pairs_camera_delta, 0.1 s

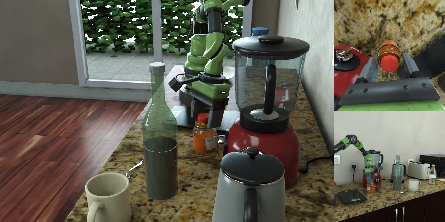R 102 18 951, -10 93 35, -53 -35 77, 61. Camera 1316, -3 -92 -39

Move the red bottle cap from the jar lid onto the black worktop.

position x=+0 y=-9 z=-4
